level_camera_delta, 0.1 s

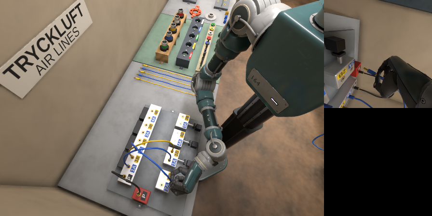R 35 663 37, -90 43 3, -6 -7 -100, 0, tips 18 39 106, 19 53 108, 7 45 63, -10 43 56, -22 41 51. Base. Camera 821, 1 88 48, 100 -2 0

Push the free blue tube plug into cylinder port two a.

R477521492500501500500t505528475i507472474m500500500r500499501l500500500 B500500500
